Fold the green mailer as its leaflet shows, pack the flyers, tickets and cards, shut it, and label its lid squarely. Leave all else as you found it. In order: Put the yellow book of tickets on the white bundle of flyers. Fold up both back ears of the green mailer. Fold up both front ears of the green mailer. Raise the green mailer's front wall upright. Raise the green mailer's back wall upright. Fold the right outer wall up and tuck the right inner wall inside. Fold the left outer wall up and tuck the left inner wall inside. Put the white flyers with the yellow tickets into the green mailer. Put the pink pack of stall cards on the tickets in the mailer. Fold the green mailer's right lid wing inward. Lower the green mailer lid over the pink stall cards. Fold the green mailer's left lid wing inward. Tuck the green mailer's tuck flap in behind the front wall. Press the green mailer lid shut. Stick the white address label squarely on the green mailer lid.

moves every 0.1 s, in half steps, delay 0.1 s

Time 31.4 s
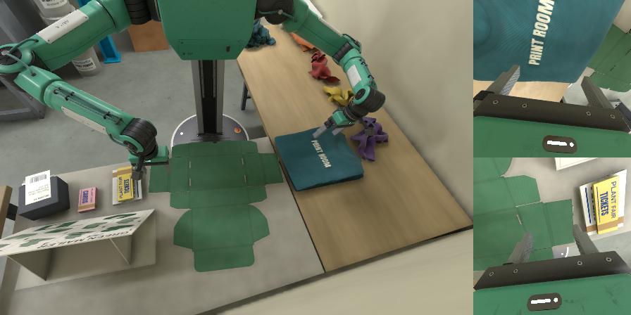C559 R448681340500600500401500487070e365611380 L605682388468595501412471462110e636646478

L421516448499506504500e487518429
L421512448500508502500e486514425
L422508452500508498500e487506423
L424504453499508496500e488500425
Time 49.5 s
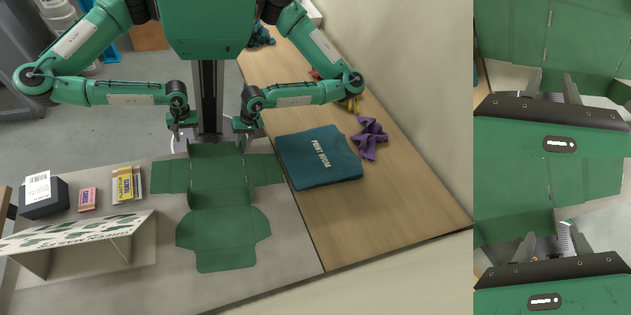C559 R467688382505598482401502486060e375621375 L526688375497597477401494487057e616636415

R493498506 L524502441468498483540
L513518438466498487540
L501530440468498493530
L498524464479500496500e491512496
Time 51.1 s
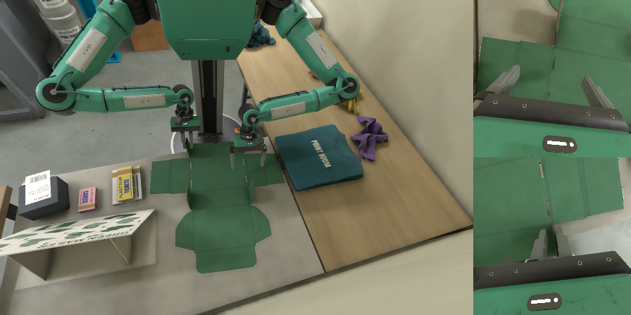C559 R469700379506588453401500487002e380632375 L531700360507588452401500487110e614641416

hold
hold
hold
R501496496513500501500
R502496489528500504500
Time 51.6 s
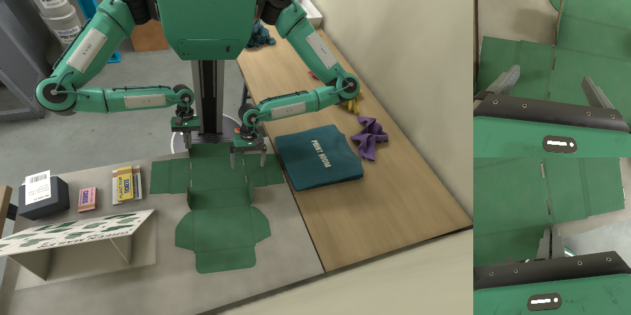C559 R469700378506589454401500487002e380631375 L531700360507588452401500487110e614641416

R502496483538500506500
R502496479544500507500e496466493
R501498477549502508500e500468490
R503500477553502507500
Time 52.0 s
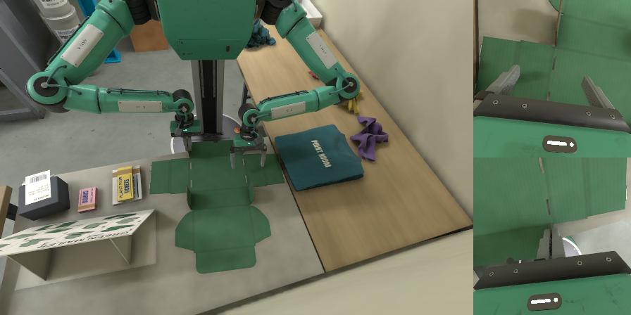C559 R470699374502598481401499486002e379624374 L531700360507588452401500487110e614641416

R503502477553502507500
R503506477551502507500
R504508479549502508500
R502510481549500508500
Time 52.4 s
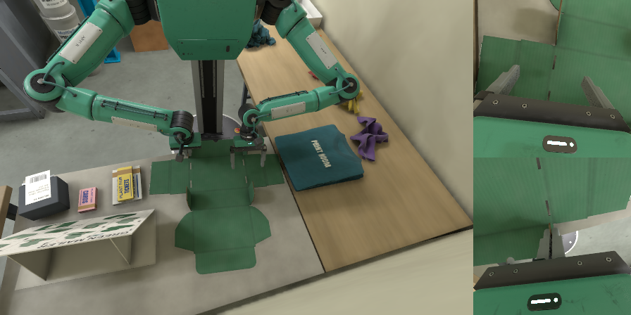C559 R470699369498598519401500487002e383624372 L531700360507588452401500487110e614641416

R502510483544500507500
R503512485540500506500
R502520483524500505500
R502526479 L498500502
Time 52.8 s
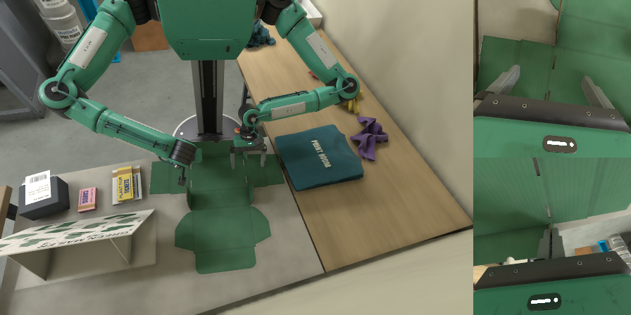C559 R471701365494587549401501487002e392629370 L531700360507588452401500487110e614641416

R501536477496502501500e520512498 L500514502
R502544479e516512499 L500530500
R500548484 L500540500
R500546490 L500542500
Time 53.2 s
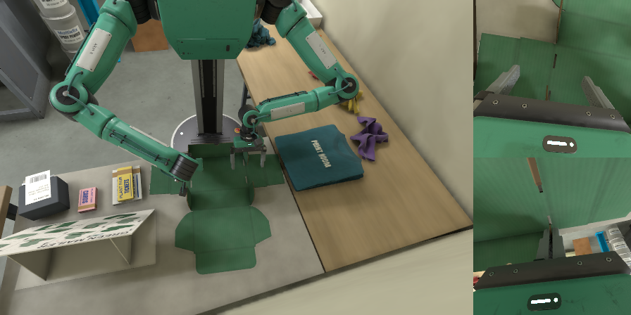C559 R472706360493585552401501486003e396631369 L531705360507588452401500487110e614644417

R498536498 L498536502
R497524505 L498530502
L498524502e494506499
L498522502e495502497
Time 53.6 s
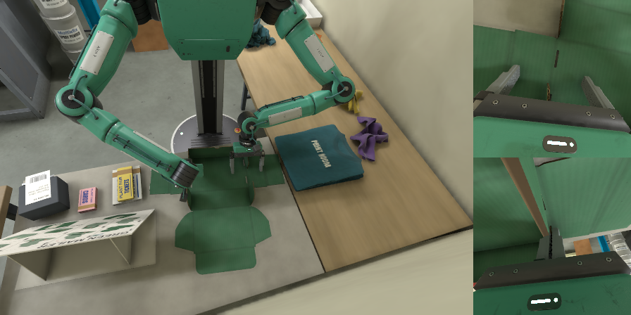C559 R472710358494585552401500487002e397632369 L531712360507588452401500487110e613646418

L498518502e496506499
hold
hold
hold
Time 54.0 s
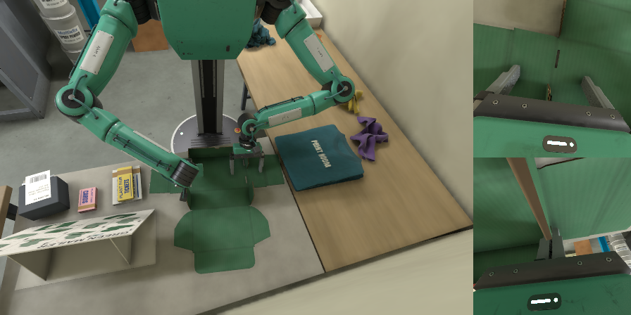C559 R472710359494585552401501487002e397633369 L531713360506588453401500487110e613646418

R500500500500500500500
hold
hold
hold
R498498502500500500523
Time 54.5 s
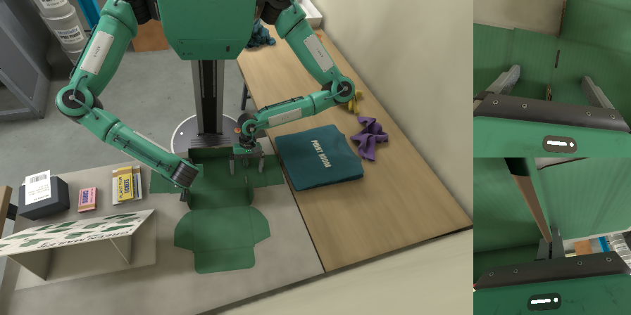C559 R472710359494585552401501487002e397633369 L531713360506588453401500487110e613646418

hold
hold
R500500500
R500494490496500501521
